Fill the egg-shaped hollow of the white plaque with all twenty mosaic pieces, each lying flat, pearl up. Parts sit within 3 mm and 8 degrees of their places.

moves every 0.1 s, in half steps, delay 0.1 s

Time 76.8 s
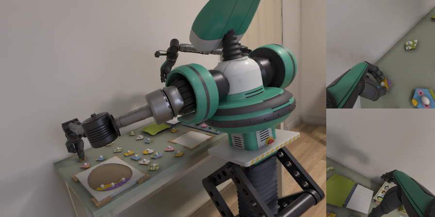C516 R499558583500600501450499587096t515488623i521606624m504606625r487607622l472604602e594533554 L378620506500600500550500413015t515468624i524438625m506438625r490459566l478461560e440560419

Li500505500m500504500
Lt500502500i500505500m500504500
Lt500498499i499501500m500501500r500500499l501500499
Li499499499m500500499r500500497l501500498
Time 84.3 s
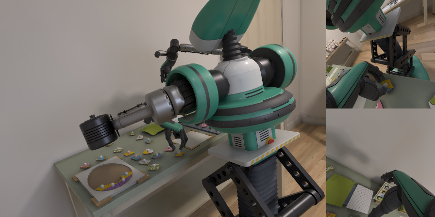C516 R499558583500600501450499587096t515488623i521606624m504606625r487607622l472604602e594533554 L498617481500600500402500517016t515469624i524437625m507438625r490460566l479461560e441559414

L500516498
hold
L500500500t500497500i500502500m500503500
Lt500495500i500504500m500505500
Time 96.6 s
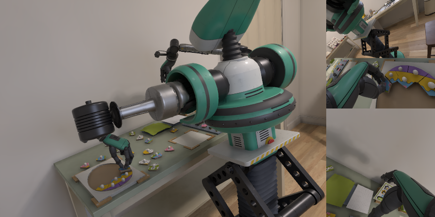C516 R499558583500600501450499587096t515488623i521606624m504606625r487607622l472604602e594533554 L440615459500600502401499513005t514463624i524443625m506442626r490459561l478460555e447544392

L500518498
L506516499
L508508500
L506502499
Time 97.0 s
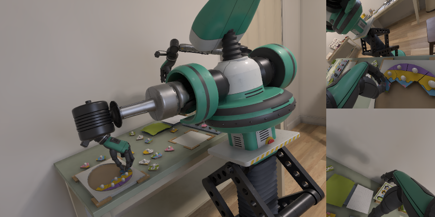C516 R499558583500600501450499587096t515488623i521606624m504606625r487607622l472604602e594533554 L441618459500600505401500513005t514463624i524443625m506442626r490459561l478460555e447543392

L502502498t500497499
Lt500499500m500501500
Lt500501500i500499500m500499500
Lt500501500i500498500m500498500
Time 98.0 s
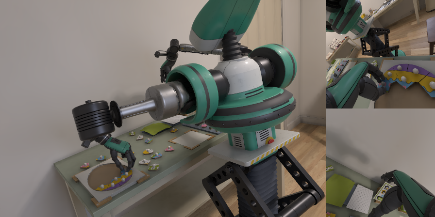C516 R499558583500600501450499587096t515488623i521606624m504606625r487607622l472604602e594533554 L441618459500600505401500513016t514469624i524438625m506437626r490459561l478460555e447543392

L500496500
L502476502500496500500
L503456513500490500500r500500502l500500501
L515450554500474500500l500501502
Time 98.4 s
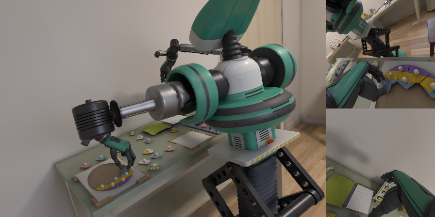C516 R499558583500600501450499587096t515488623i521606624m504606625r487607622l472604602e594533554 L441614460500600505401500510017t514470624i524438625m506437626r490459561l478460555e448542391

L526456596498458498500t501500500i500499500m500500499l501501503
L534474626497448497500r500500502l501501503
L535490637497446497500l500500502
L537498639496446499500r500500502
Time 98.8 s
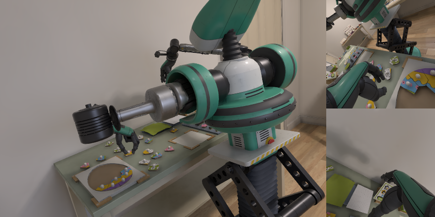C516 R499558583500600501450499587096t515488623i521606624m504606625r487607622l472604602e594533554 L448608482501600503403501478017t515470624i524437625m506437625r490459564l479461559e444549400

L537500639498446500500r500500502l500500501e479540575
L537500639498446502500
L537500639498446502500
L535502631500448502500
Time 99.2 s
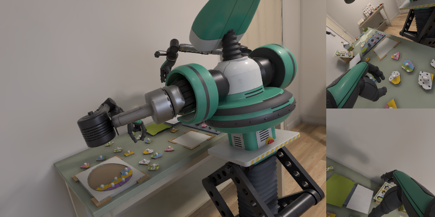C516 R499558583500600501450499587096t515488623i521606624m504606625r487607622l472604602e594533554 L455607510501600499418500443018t515470624i524437625m506437625r491459566l479461560e440558417

L531502618502452502500
L523508583503464503500
L513514550504478501500
L505512522502490500500
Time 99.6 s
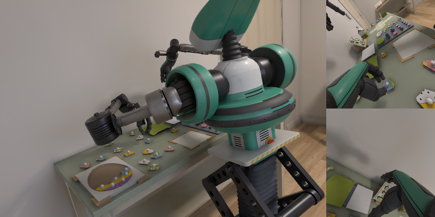C516 R499558583500600501450499587096t515488623i521606624m504606625r487607622l472604602e594533554 L460609528500600500435500424018t515470624i524437625m506437625r490459566l479461560e440562428

hold
hold
hold
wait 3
L502520498
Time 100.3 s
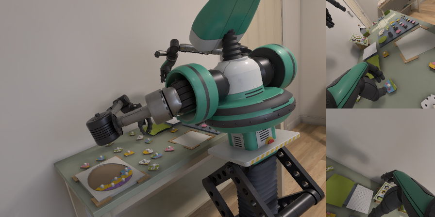C516 R499558583500600501450499587096t515488623i521606624m504606625r487607622l472604602e594533554 L460609529500600500436500423018t515470624i524437625m506437625r490459566l479461560e440562429

L503538497
L503548497
L502542498
L502530498
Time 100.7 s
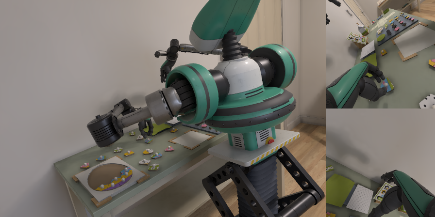C516 R499558583500600501450499587096t515488623i521606624m504606625r487607622l472604602e594533554 L461617529500600500436500423018t515470624i524437625m506437625r490459566l479461560e441565429

L500518498
hold
Lt500497500i500502500m500502500
Lt500495500i500503501m500504501
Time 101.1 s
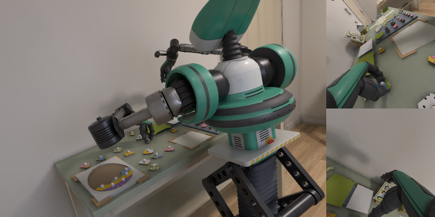C516 R499558583500600501450499587096t515488623i521606624m504606625r487607622l472604602e594533554 L461620529500600500436500423017t515469624i524438625m506437625r490459566l479461560e441566429

Lt500495500i500503501
Lt500499500i500505500m500505500
Lt500497499i500502499m500501499
Lt500495499i499503499m500502499r500500498l500500498
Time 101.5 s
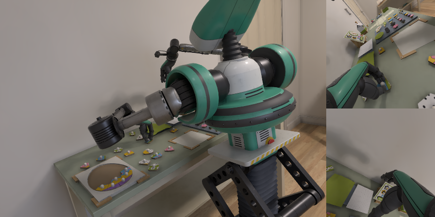C516 R499558583500600501450499587096t515488623i521606624m504606625r487607622l472604602e594533554 L461620529500600500436500423009t515466624i524442625m506441625r490459566l479461560e441566429

L500502500r499500497
L500498500i500501500l500500497
L500492500500498500500t500497499m500502499r500500497
L498474498500488500500t500497499i500501500m500503499l501499498
L492456488500474500500e492470472
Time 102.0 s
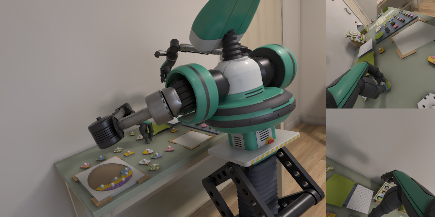C516 R499558583500600501450499587096t515488623i521606624m504606625r487607622l472604602e594533554 L461619529500600500437500422006t515463624i524443625m506441625r490459562l478461557e441565428

L470446459500450500500
L449450425500426500500
L435464404500410500500
L431480395500408500500
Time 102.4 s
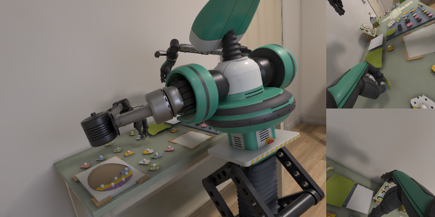C516 R499558583500600500450500586096t515488623i521606624m504606625r487607622l472604602e594533554 L453609519500600500473500404006t515463624i523443625m507442625r490459561l479460556e441554409

L429492394500408500500
L429498394500406500500
L429500396500406500500
L427500394500406500500
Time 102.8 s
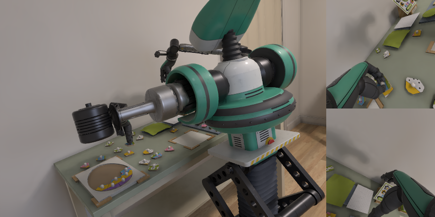C516 R499558583500600501450499587096t515488623i521606624m504606625r487607622l472604602e594533554 L439608497500600501537501407006t515464624i523443625m507442625r490459561l479460556e449541389

L428500392500406500500
L428500392500406500500e536476459
L432500391498406498500
L437500388498406498500
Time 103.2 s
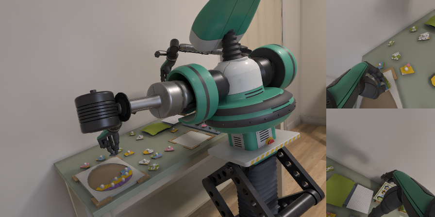C516 R499558583500600501450499587096t515488623i521606624m504606625r487607622l472604602e594534554 L424608475500600502586501449006t515464624i523443625m507442625r490459561l479460556e457534379

L448500382498406500500
L461502379498406500500
L486510386498412500500
L505518403498422498500
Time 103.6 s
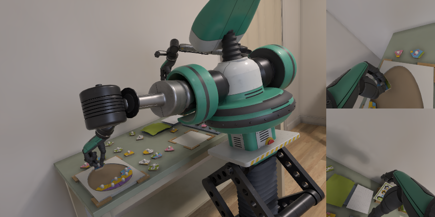C516 R499558583500600501450499587096t515488623i521606624m504606625r487607622l472604602e594533554 L414608451500600502599500512006t515464624i523443625m507442625r490459561l479460556e463530375

L511530441497448497500
L505534477497474497500
L500526498
L500512500498498500500
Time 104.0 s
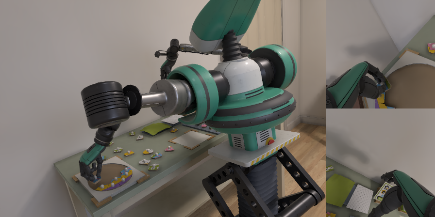C516 R499558583500600501450499587096t515488623i521606624m504606625r487607622l472604602e594533554 L416613441500600502591499542006t515464624i523443625m507442625r490459561l479460556e461531376

hold
hold
hold
hold
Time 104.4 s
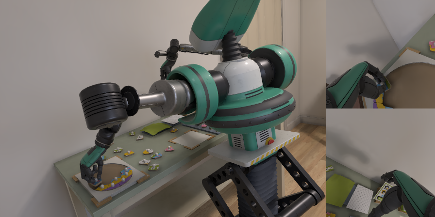C516 R499558583500600501450499587096t515488623i521606624m504606625r487607622l472604602e594533554 L416614441500600501591500542006t515464624i523443625m507442625r490459561l479460556e461531376

hold
L498502500500502498500
L494506499500504498500
L494514499
L498520500
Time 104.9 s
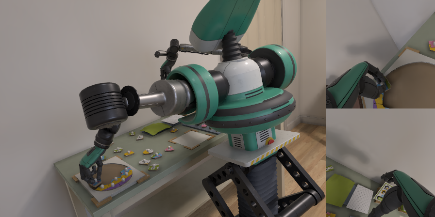C516 R499558583500600501450499587096t515488623i521606624m504606625r487607622l472604602e594533554 L415616441501600501591499540006t515464624i523443625m507442625r490459561l479460556e461531376

L501516496
L502506492
L501500494
L500500498t500498499m500502499
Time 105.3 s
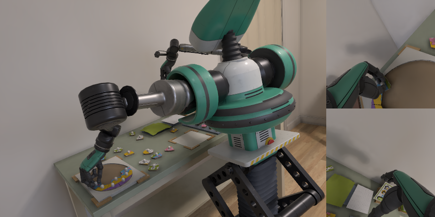C516 R499558583500600501450499587096t515488623i521606624m504606625r487607622l472604602e594533554 L415618440501600501591499540006t515464624i523443625m507442625r490459561l479460556e461531376

L500502500t500499500m500501500
Lt500501500i500499500m500499500
Lt500501500i500498500m500498500
Lt500502500i500497500m500497500
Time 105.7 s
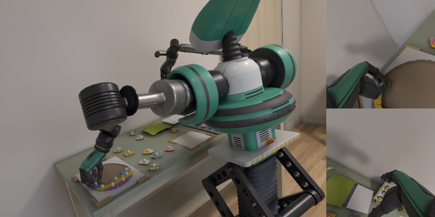C516 R499558583500600501450499587096t515488623i521606624m504606625r487607622l472604602e594533554 L415618440501600501591499540008t515465624i523442625m507441625r490459561l479460556e461531376

Lt500503500i500497500m500497500
Lt500503500i500496500m500497500r500500501l500500501
Lt500503500r500500502l500500502
hold
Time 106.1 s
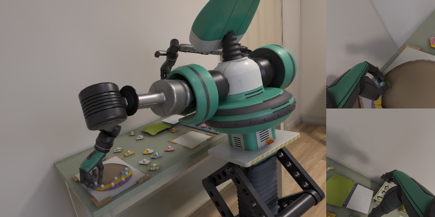C516 R499558583500600501450499587096t515488623i521606624m504606625r487607622l472604602e594533554 L415618440501600501591499540015t515468624i523438625m507437625r490459562l479460557e461531376

Lr500500502l500500502
L500496500500502500500r500500502l500501501e504506493
L500478500500506500500
L498460508500514500500r500500502l500501501
L493452541500540500500
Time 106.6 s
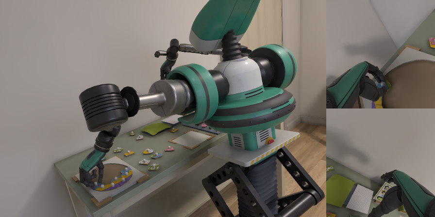C516 R499558583500600501450499586096t515488623i521606624m504606625r487607622l472604602e594533554 L415615440501600501593499538016t515469624i523437625m507437625r490459565l479461558e463531374

L485454579500568500500
L479470606500584500500
L476486616500588500500
L478498620502588500500
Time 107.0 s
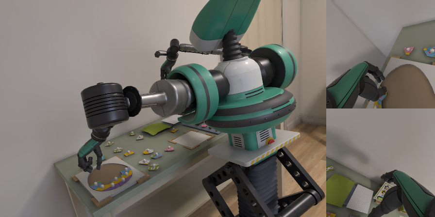C516 R499558583500600501450499587096t515488623i521606624m504606625r487607622l472604602e594533554 L412608457501600500600499491016t515469624i523437625m507437625r490459566l479461559e459532377

L478500620502588502500
L478500620502588502500
L478500620502588500500
L477502612502582500500
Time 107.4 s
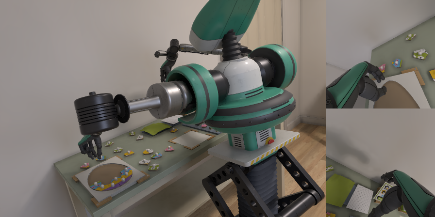C516 R499558583500600501450499587096t515488623i521606624m504606625r487607622l472604602e594533554 L407607481500600499576499435016t515469624i523437625m507437625r490459566l479461559e450540388

L480504600502574500500
L486510571502554500500
L493512541502536500500
L498510516
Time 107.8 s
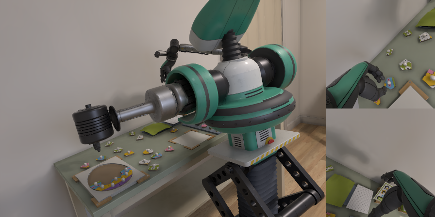C516 R499558583500600501450499587096t515488623i521606624m504606625r487607622l472604602e594533554 L404609498500600499539499408016t515469624i523437625m507437625r490459566l479461559e444549399

L501504504502506500500
hold
hold
hold
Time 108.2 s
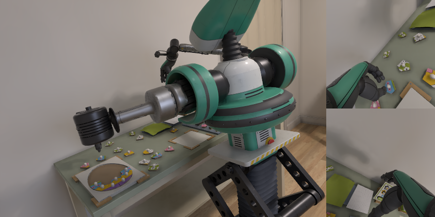C516 R499558583500600501450499587096t515488623i521606624m504606625r487607622l472604602e594533554 L404610500500600500535500406016t515469624i523437625m507437625r490459566l479461559e444549400

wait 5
L502498500
hold
hold
hold
L500518498
L500536498
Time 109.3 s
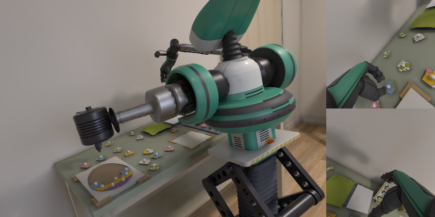C516 R499558583500600501450499587096t515488623i521606624m504606625r487607622l472604602e594533554 L404610500500600500535500406016t515469624i523437625m507437625r490459566l479461559e444549400

L503546497498500500500
L500542498
L500530498
L500516500
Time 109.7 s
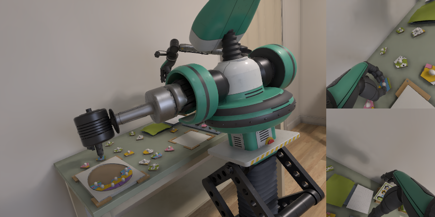C516 R499558583500600501450499587096t515488623i521606624m504606625r487607622l472604602e594533554 L404619499500600499535499406016t515469624i523437625m507437625r490459566l479461559e443551401

hold
Lt500498500i500502500m500503500
L500500500t500496500i500504500m500505500
Lt500496500i500504500m500505500
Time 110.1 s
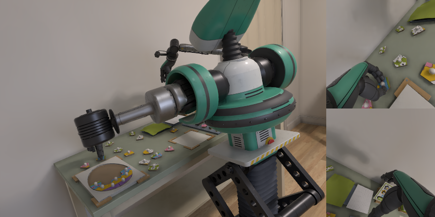C516 R499558583500600501450499587096t515488623i521606624m504606625r487607622l472604602e594533554 L404620499500600500535500406013t515467624i523439625m507439625r490459566l479461559e443551401

Lt500496500i500505500m500505500
Lt500496500i500504500
Lt500497499i500501499m500502499r500500499
Lr500500497l500499498
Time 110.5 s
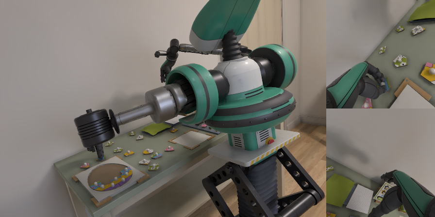C516 R499558583500600501450499587096t515488623i521606624m504606625r487607622l472604602e594533554 L404620500500600500535500406006t515465625i523444625m507443626r490459566l479461559e443551401

L502496498t500495499i500501500m499504499
L502490498500498500500t500495499i500502500r500500497l501500497
L500476498500490500500r499500498l501500498
L502462492500478500500
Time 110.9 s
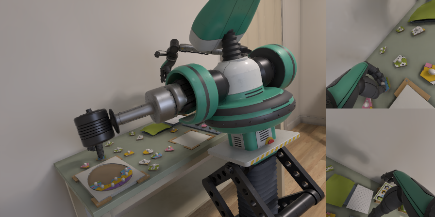C516 R499558583500600501450499587096t515488623i521606624m504606625r487607622l472604602e594533554 L404618499500600500537500407005t515464624i524444625m506443626r490459562l479461556e443551401

L511452468500452500500
L524450440500430500500
L533462417500416500500
L535478407500412500500e533460444
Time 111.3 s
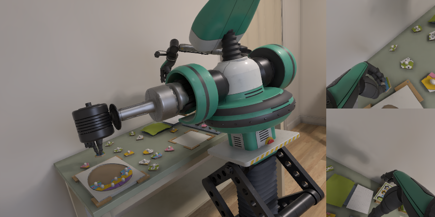C516 R499558583500600501450499587096t515488623i521606624m504606625r487607622l472604602e594533554 L408609489500600500573500431005t515464624i524444625m506444626r490459562l479460556e448542391

L535490405500410500500e530472457
L535496405500410500500e524482466
L536500403498410498500
L536496403498410498500
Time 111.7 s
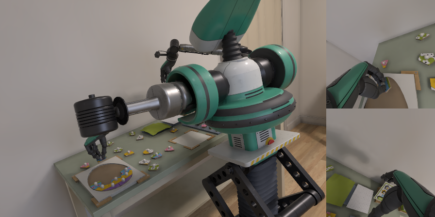C516 R499557583500600501450499586096t515488623i521606624m504606625r487607622l472604602e594533554 L415607470500600502599500487005t515464624i524444625m506444626r490459562l479460556e453537383

L539504400497410497500
L538504404497412497500
L533512415497416497500
L528522428497426497500
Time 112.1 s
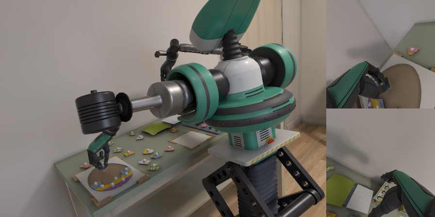C516 R499558583500600501450499587096t515488623i521606624m504606625r487607622l472604602e594533554 L422608450500600502588499547005t515464624i524444625m506444626r490459562l479460556e456535380

L518530455496452499500
L506532481496478499500
L501524496
hold
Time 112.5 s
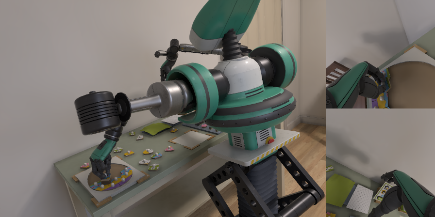C516 R499558583500600501450499587096t515488623i521606624m504606625r487607622l472604602e594533554 L424614445500600500576500565005t515464624i524444625m506444626r490459562l479460556e454536382

L502500500
hold
hold
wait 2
L500502500500504500500
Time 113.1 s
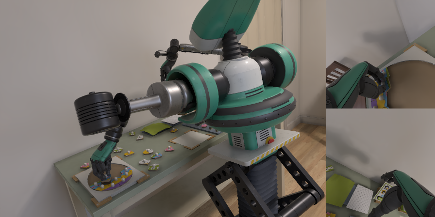C516 R499558583500600501450499587096t515488623i521606624m504606625r487607622l472604602e594533554 L424614445501600500576499565005t515464624i524444625m506444626r490459562l479460556e454536382

L502506500498508502500t499496499r500499499l500500499
L502508498
L500510500
L500512500
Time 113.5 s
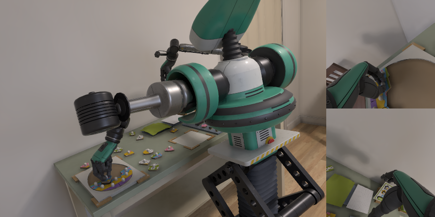C516 R499558583500600501450499587096t515488623i521606624m504606625r487607622l472604602e594533554 L424616445500600499578501562005t515464624i524444625m506444626r490459561l478460555e454536382

L500512500
L500508498
hold
hold
